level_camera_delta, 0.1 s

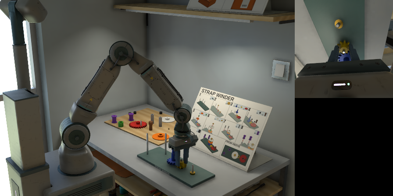R 141 749 1441, -1 100 1, -84 0 -54, 31. Base. Camera 793, 0 30 95, 100 1 0

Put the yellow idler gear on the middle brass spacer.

R500485500500500500500 B500500500
